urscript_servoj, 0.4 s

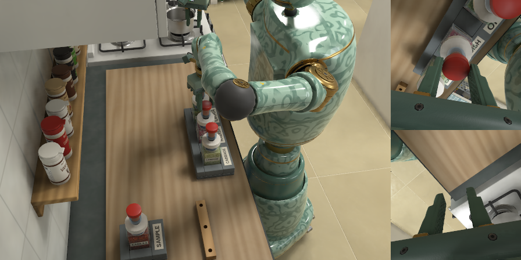R joints 133 84 -104 137 -117 128 -57, 301 -339 242, 1 0 -100, 91 -41 1, 32. L joints 120 30 -102 128 135 -94 53, 331 89 202, 0 0 -100, -93 -36 0, 37. Torso joints 350. Base. Camera 517 1011 1037, -11 -69 -71, -99 16 0
servoj([2.3226, 1.4650, -1.8218, 2.3834, -2.0454, 2.2308, -0.9984]) # right
rq_move(182) # right
servoj([2.1003, 0.5228, -1.7717, 2.2290, 2.3638, -1.6406, 0.9232]) # left
rq_move(169) # left
set_torso([0.350])
set_base([0.000, 0.000, 0.0000])

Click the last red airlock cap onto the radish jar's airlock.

servoj([2.3216, 1.4635, -1.8224, 2.3815, -2.0452, 2.2296, -0.9984]) # right
servoj([2.0831, 0.5201, -1.7801, 2.2339, 2.3366, -1.6303, 0.9281]) # left
rq_move(209) # left
set_base([0.000, 0.000, 0.0002])
